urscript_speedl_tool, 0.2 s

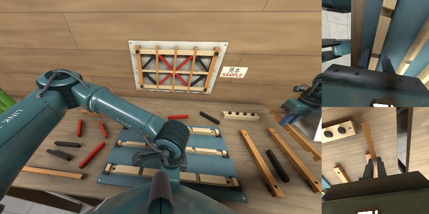R 564 369 325, 1 100 1, 99 -1 -10, 11. L 26 406 132, 0 100 0, 11 0 99, 35. Base. Head 0 40. Camera 442, 0 64 77, 100 0 0

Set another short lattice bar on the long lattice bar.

speedl(in_tool([-0.062, -0.224, -0.014, 0.00, 0.00, 0.00]), a=5) # right
rq_move(254) # right
speedl(in_tool([0.061, 0.048, -0.117, 0.01, 0.00, 0.04]), a=5) # left
rq_move(181) # left
set_base([0.000, 0.000, 0.00])
set_head([0.00, 0.00])
